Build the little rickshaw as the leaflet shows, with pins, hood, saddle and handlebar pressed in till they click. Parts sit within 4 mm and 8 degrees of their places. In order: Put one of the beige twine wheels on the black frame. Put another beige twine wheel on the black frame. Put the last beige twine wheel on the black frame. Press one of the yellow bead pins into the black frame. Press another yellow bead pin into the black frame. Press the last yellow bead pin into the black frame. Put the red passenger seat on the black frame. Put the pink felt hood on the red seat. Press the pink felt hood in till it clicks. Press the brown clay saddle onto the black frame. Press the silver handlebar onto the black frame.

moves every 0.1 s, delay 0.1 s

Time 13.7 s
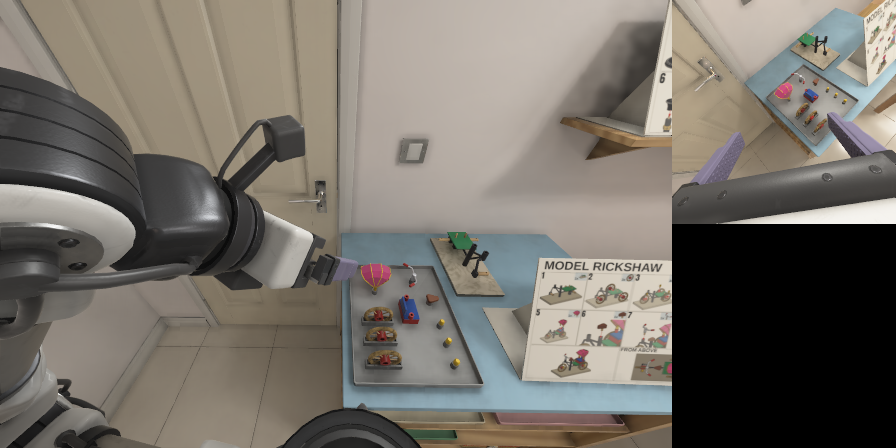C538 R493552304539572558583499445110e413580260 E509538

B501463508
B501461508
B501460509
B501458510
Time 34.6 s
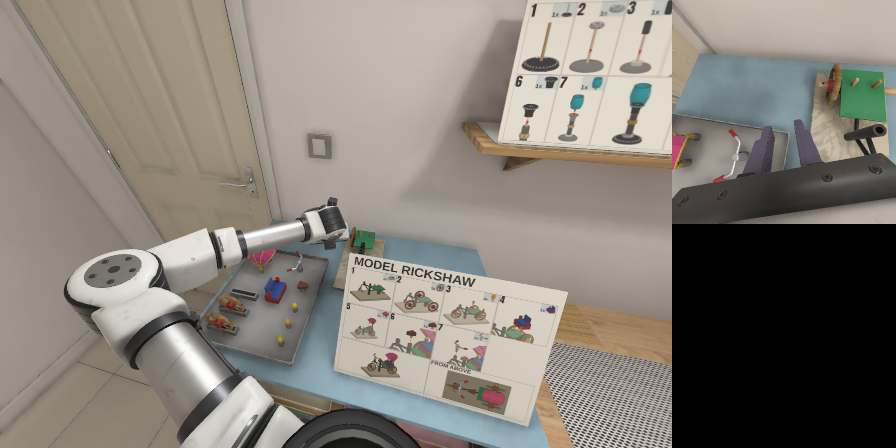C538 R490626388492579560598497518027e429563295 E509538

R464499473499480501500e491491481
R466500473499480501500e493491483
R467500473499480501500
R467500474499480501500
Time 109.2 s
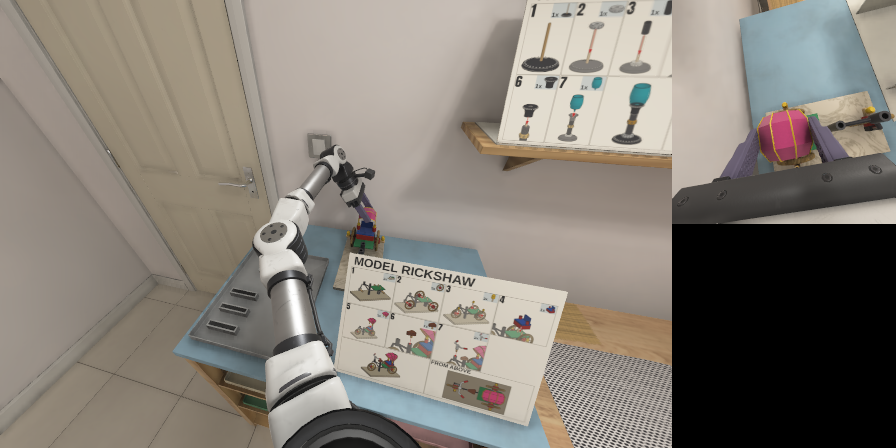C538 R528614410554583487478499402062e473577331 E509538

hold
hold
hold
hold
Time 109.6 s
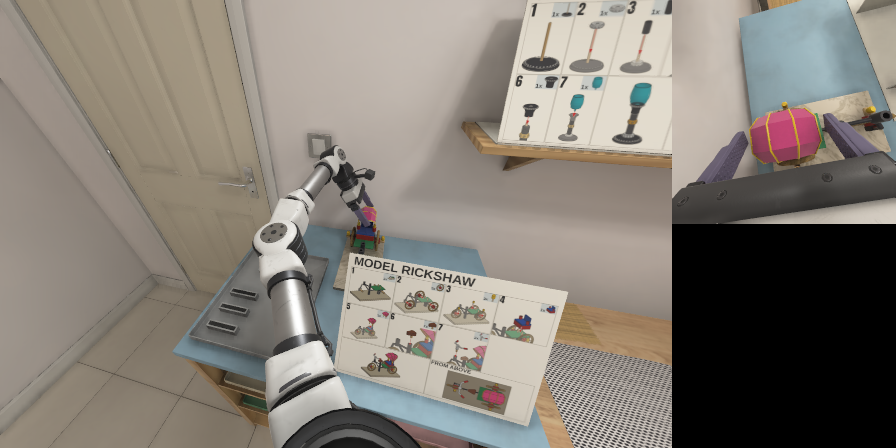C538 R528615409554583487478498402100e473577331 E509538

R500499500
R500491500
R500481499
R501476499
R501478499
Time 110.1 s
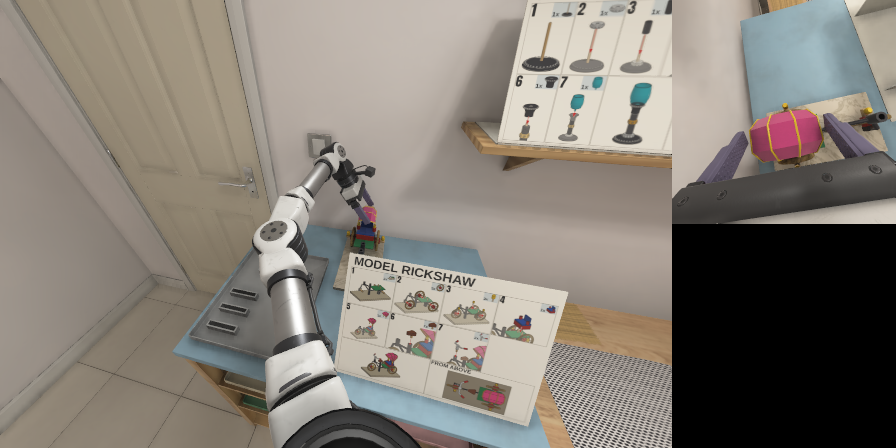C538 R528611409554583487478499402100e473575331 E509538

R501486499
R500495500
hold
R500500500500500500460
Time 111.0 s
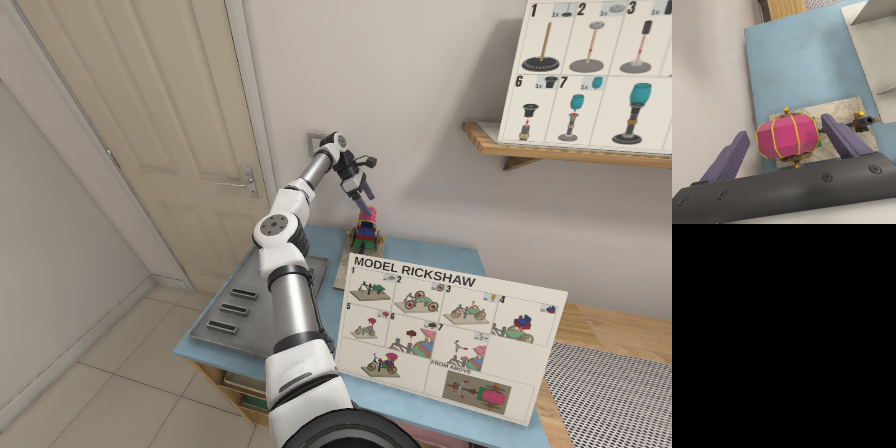C538 R528605409554583487478499402087e474572331 E509538

R500500500500500500460
R500500500500500500465
hold
hold
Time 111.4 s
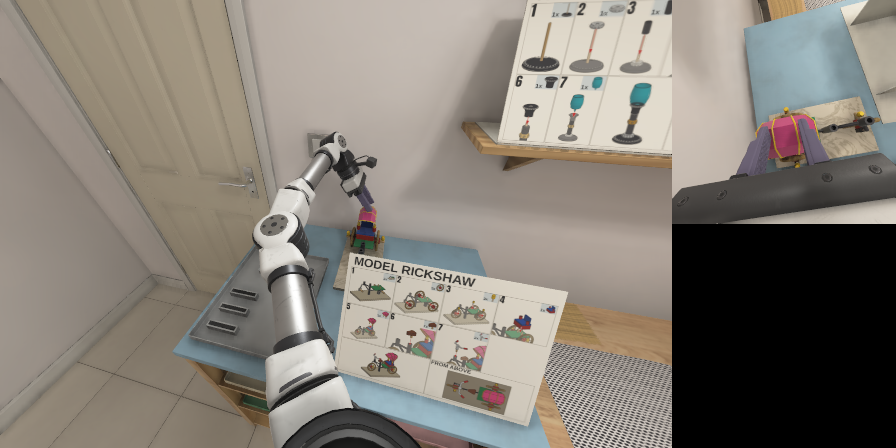C538 R528605409554583487478499402030e474572331 E509538

R500501500
R500503500
R500506500
R500509500
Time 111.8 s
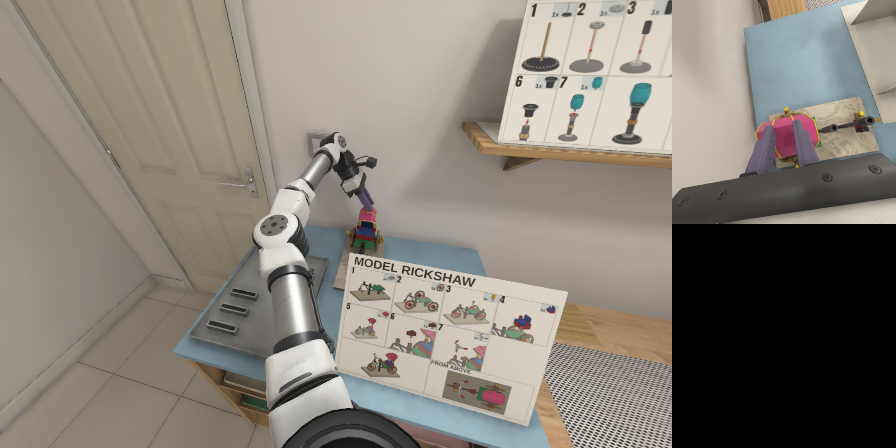C538 R528606409554583487478499402024e474572331 E509538

R500510500
R500512500
R500514501
R499514501
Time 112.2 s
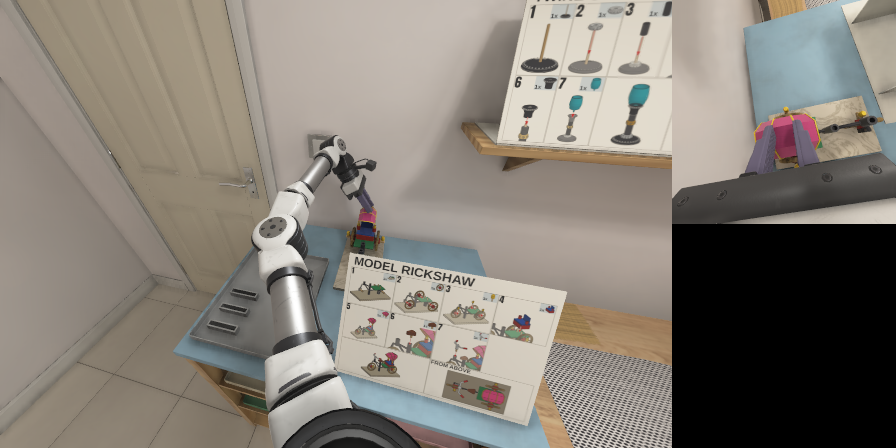C538 R529607409555583487478499402024e473574332 E509538

R499512501
R500504501
R500496501
R500494500
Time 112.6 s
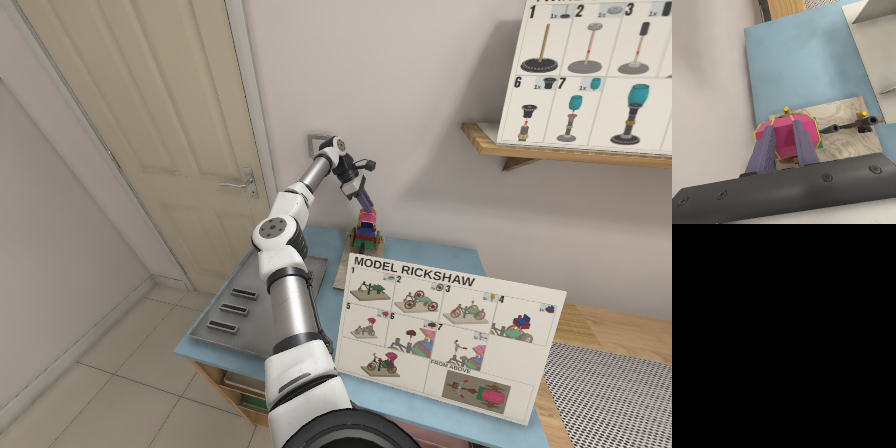C538 R529607409555582487478499402024e474574332 E509538

hold
hold
hold
R497495497498498501520
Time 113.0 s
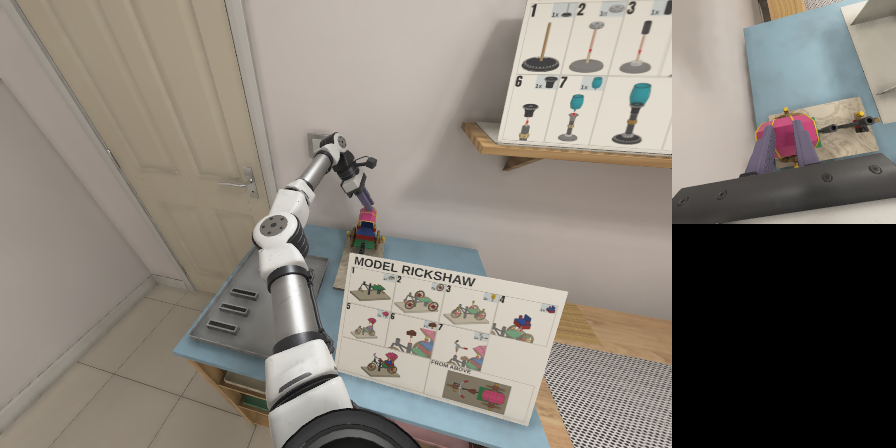C538 R528605409554583487478499402024e474572331 E509538

R493490493495496501500
R489491490491492503500
R488496489488490504500
R488499488486488505500
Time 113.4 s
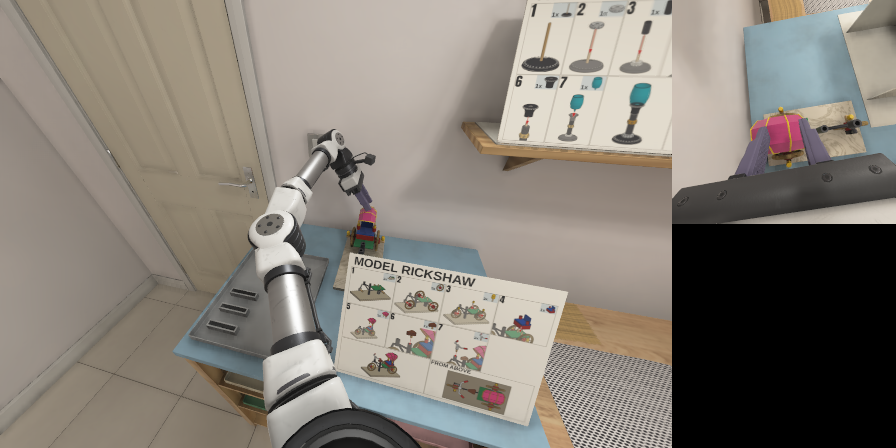C538 R526603407554583484484492402044e472571331 E509538

R489501488486488506500
R489502488486488507500
R488503489487488508500
R488503489487487508500
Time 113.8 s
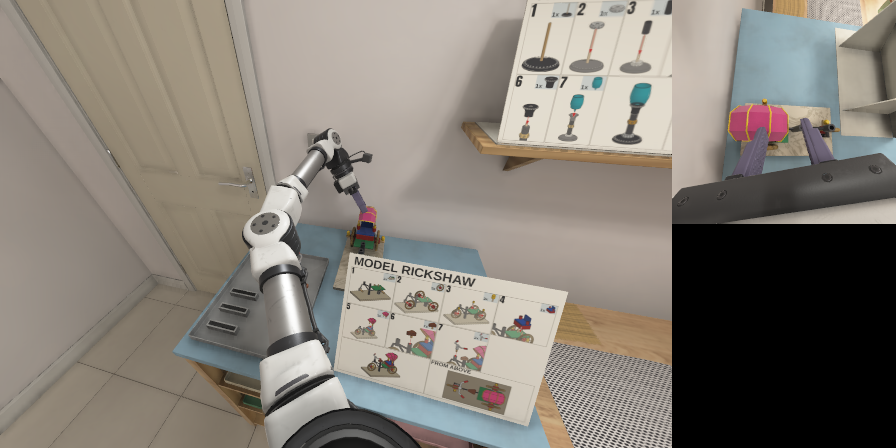C538 R521603402550583476502471404044e470570330 E509538

R489503489488487509500
R489503489488488509500
R489503489489488510500
R488504489489487510500
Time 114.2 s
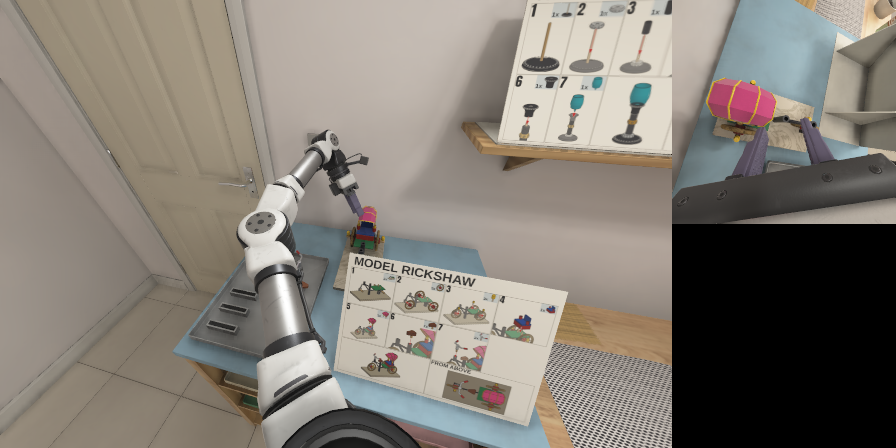C538 R517604397544584470524457413044e468569329 E509538

R488505489490487510500
R488505489491487511500
R489505490491487512500
R489504490492487512500
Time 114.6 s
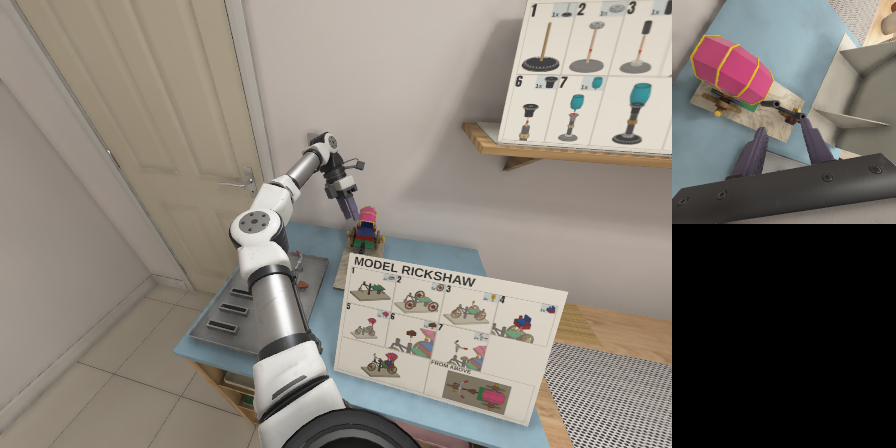C538 R512606392537586465546450427044e465567327 E509538

R488505490493487512500
R488505490494487512500
R488505490494486512500
R489505490494486512500
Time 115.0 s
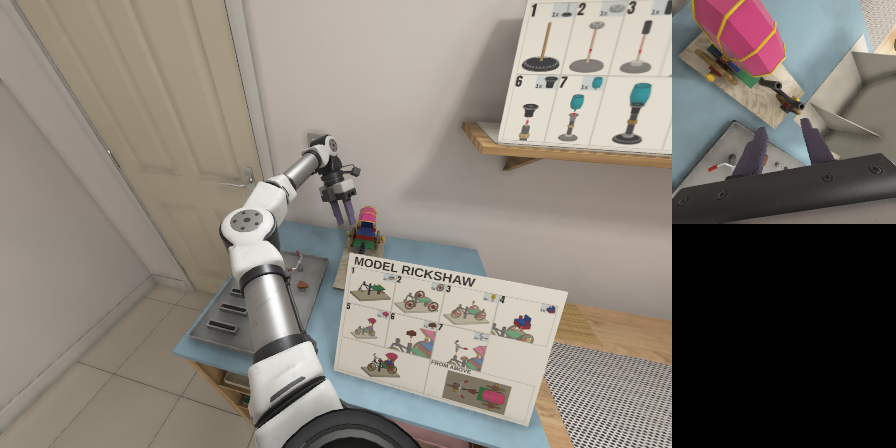C538 R507608388529588462567453443044e462565325 E509538

R489505490495486513500
R488506491496486513500e493489493
R488506491497486513500
R489505491498486512500
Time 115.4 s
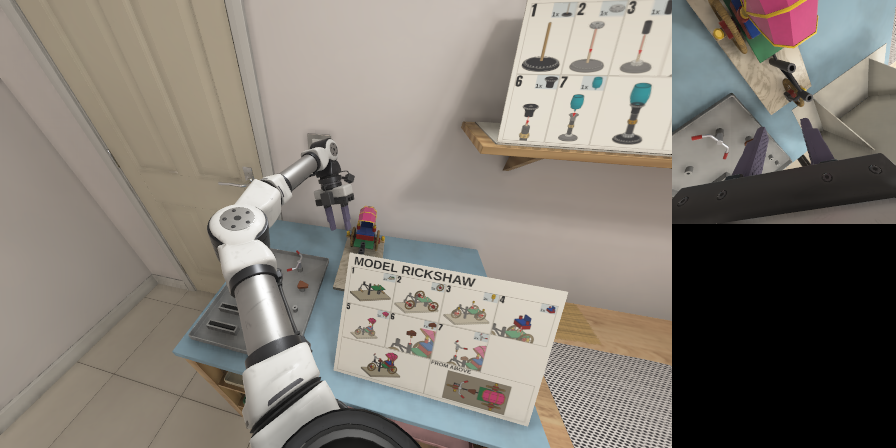C538 R502610384521589460585463462044e459562323 E509538

R489506491499485512500
R488506491500485512500
R488506492500485512500
R489506492500485512500
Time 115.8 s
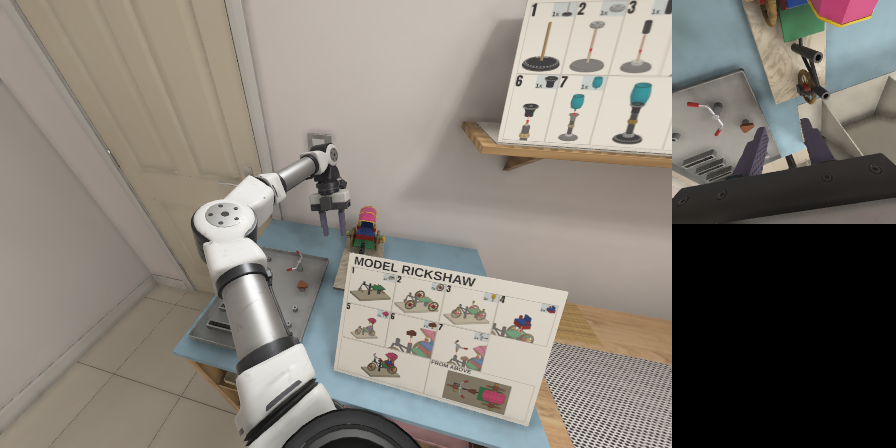C538 R498613380513592462596479482044e455558320 E509538

R489506492501485512500
R489506491502484511500
R489506492503484511500
R489507492503484510500
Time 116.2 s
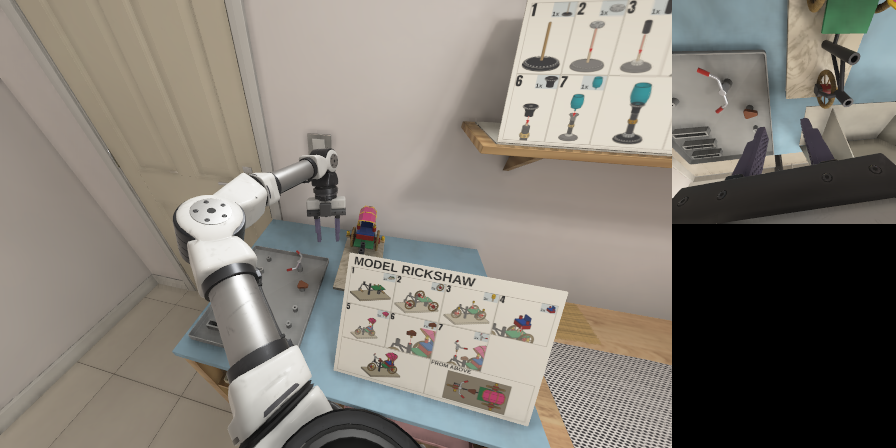C538 R493615376505594465600496504044e452554316 E509538

R489507492504484510500
R489507492504484510500
R490506492505484509500
R490507492505484508500e488498489
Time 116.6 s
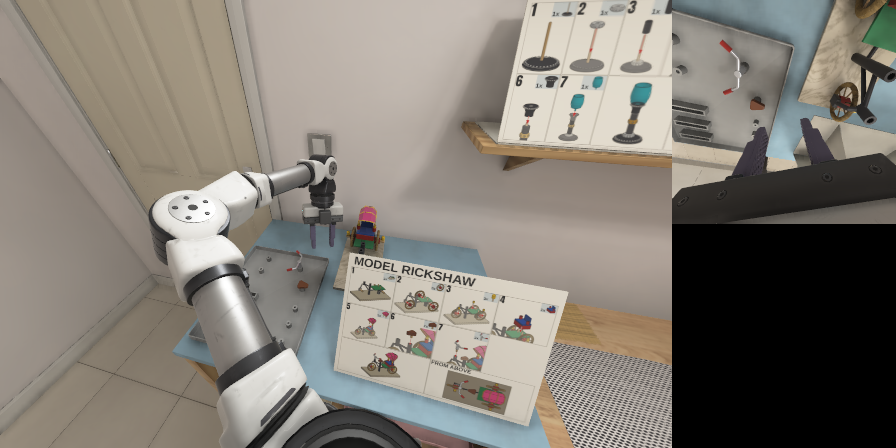C538 R488618373498595470596510527044e449549312 E509538

R490507493506483508500e486503489
R490508493506483507500e484509489
R490508493507483506500e485506488
R490507493507483506500e487501487
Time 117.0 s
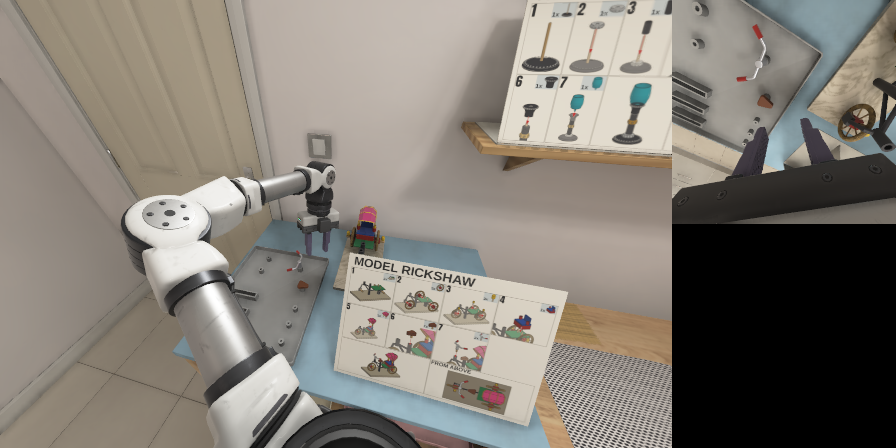C538 R484621370493597477584518551044e444550307 E509538

R490507493507483506500e487503488
R490508493507483505500e485508487
R490509493507483503500e486505486
R491509493508482503500e489499486
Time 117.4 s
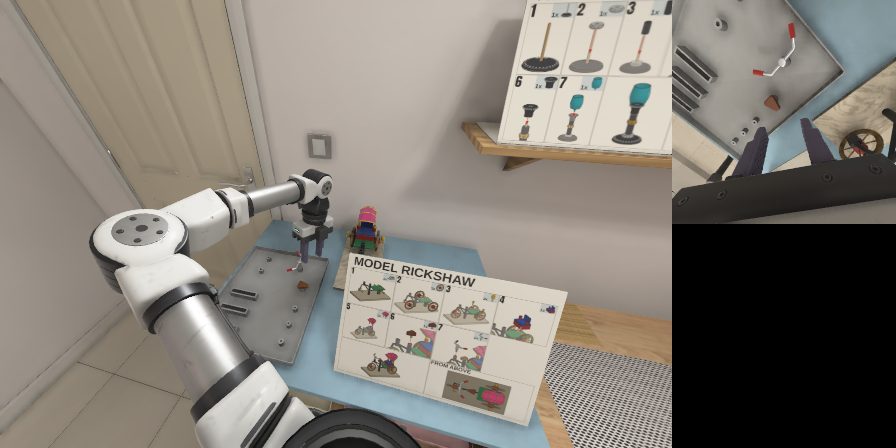C538 R480625367490598485568518571044e438552302 E509538

R491508493508482502500
R491509494508483502500
R491509494508483501500
R492511494508482500500
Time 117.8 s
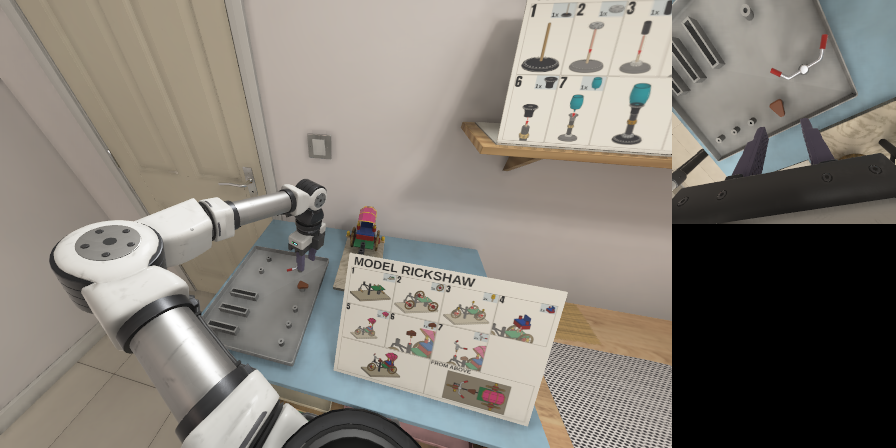C538 R476628364489599493546511588044e433551296 E509538

R492512494507483499500
R493514495505487499500
R494514496504492499500
R496510498502496500500
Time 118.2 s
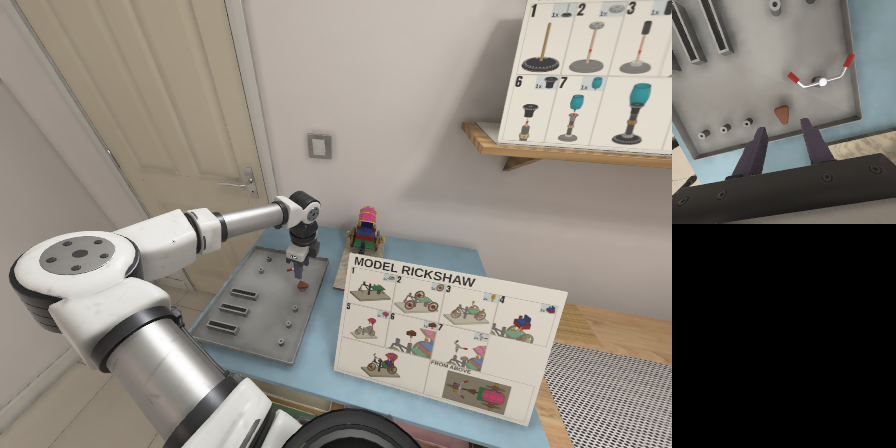C538 R473633362489599501525502597044e430551290 E509538

hold
R500500500500500500500
hold
R500501500
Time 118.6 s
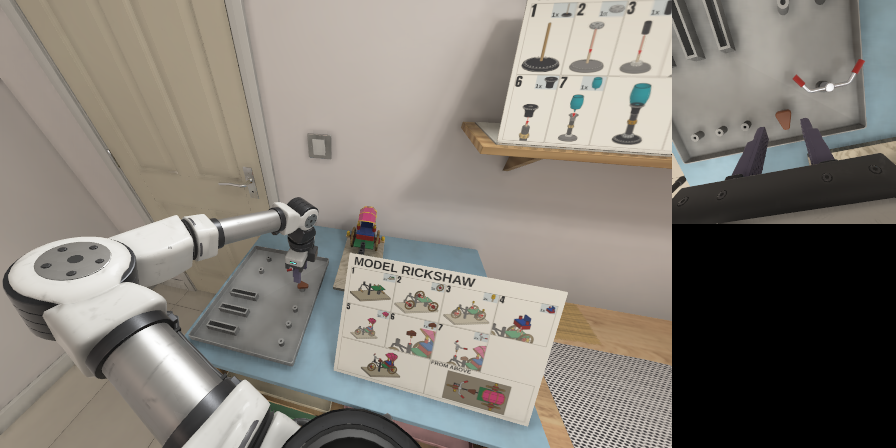C538 R472636361489599502521500598044e429552289 E509538

R499507501
R498515501
R496524501
R495529501499500499500
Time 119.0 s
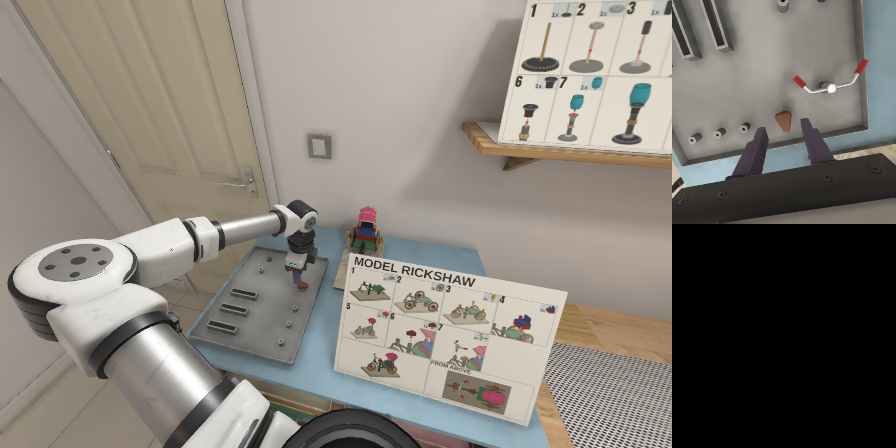C538 R472639361490599502521500598044e429553290 E509538

R496525500
R498517500
R500508500
R500503500
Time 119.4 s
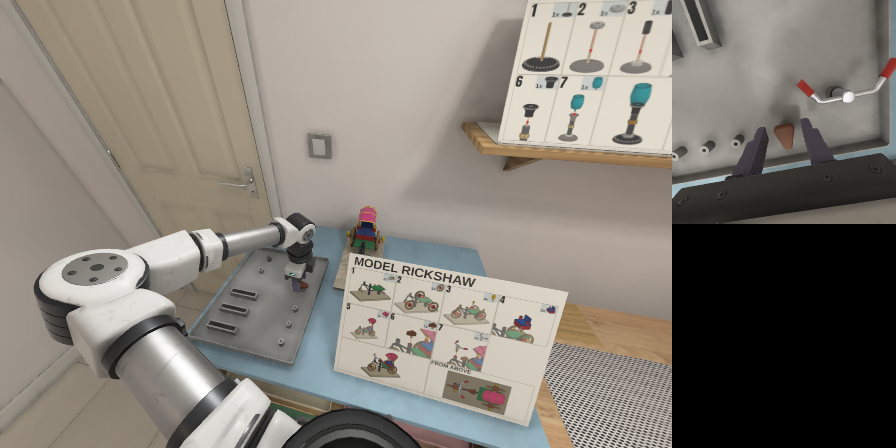C538 R470649361491600501521501598044e428559292 E509538

hold
R500500500500500500460
R500500500500500500460
R500500500500500500460
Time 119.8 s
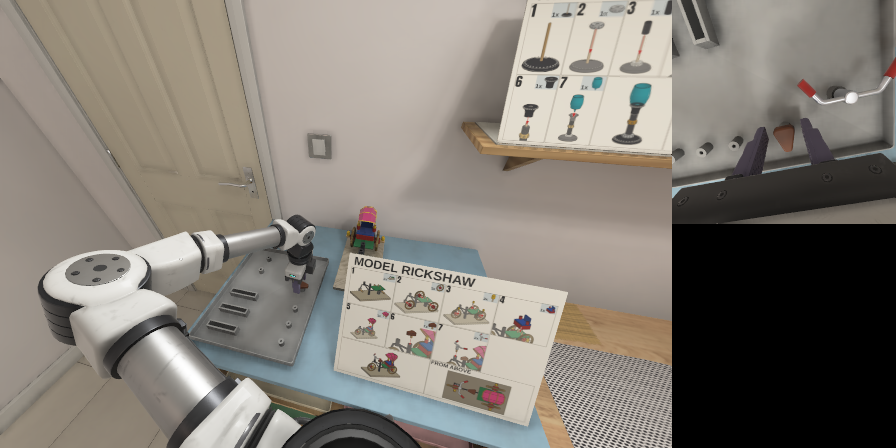C538 R470649361491600501521501598042e428559292 E509538

R500500500500500500465
hold
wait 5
R500492500
R500484501
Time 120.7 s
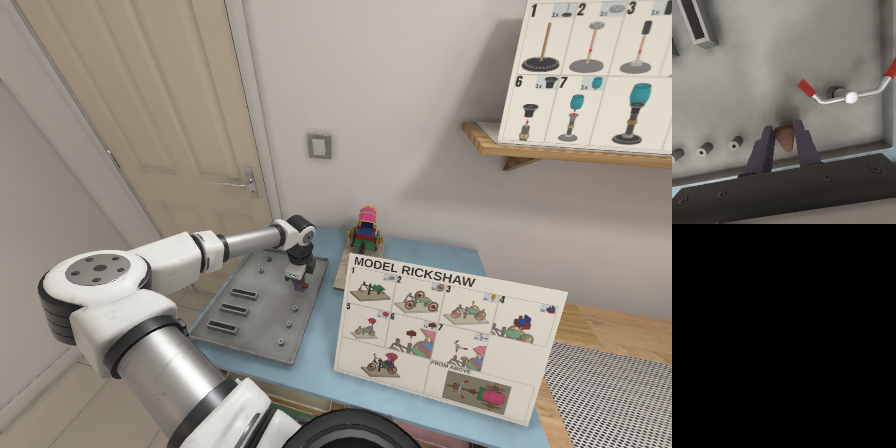C538 R470649361491600501521501598026e428559292 E509538

R504478502500503500500
R509478504500507500500
R514480506500513500500
R517483508500517500500
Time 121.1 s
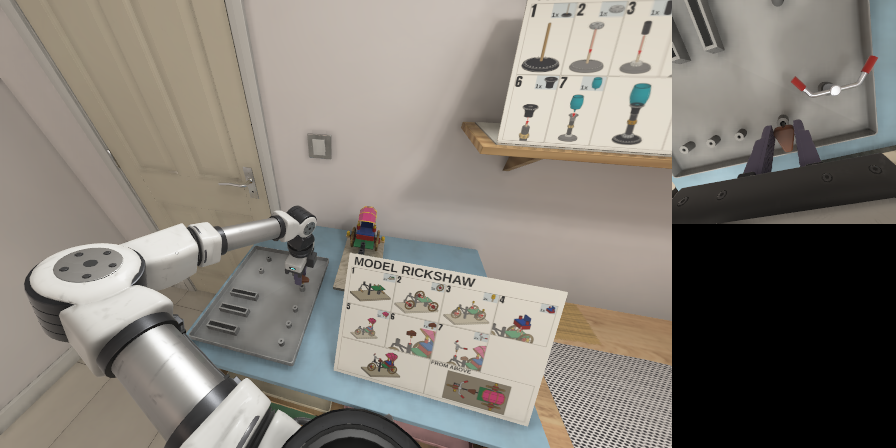C538 R472642362491600502526501597026e429555291 E509538

R519485509500518500500
R519486509500519500500
R519486508500519500500
R519487508500519500500
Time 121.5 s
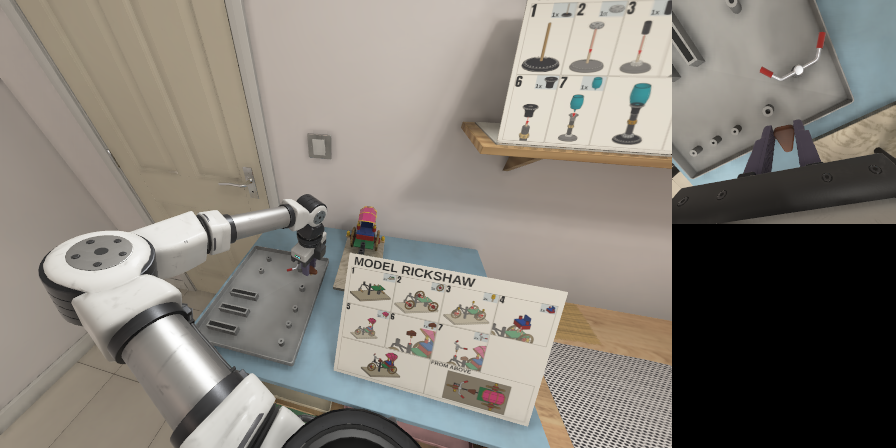C538 R479635366491600504549501587026e432553294 E509538

R519487509500518500500
R520488509500518500500
R520488509500519500500
R520488509500519500500
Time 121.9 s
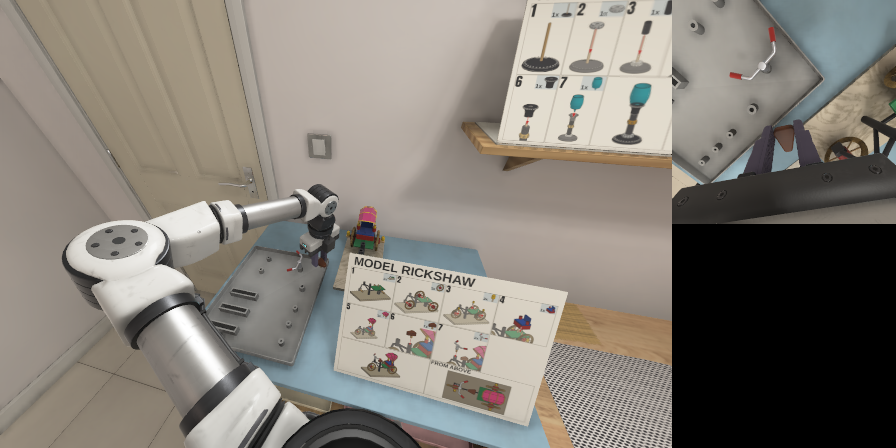C538 R487630369493600506571501571026e435552299 E509538

R519488508500519500500
R520489508500519499500
R520489509500518499500
R521490509500518500500
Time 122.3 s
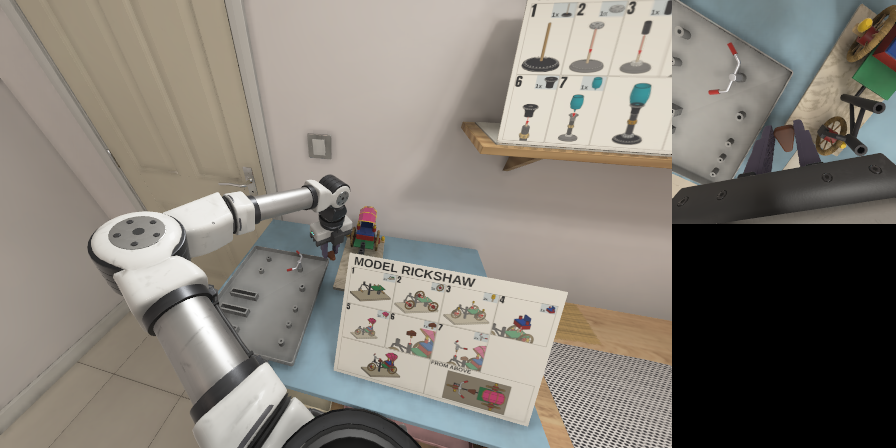C538 R495625373496600508587500548026e438552303 E509538

R521490509500519500500
R521490509500519500500
R521491509500519500500
R522491509501518500500
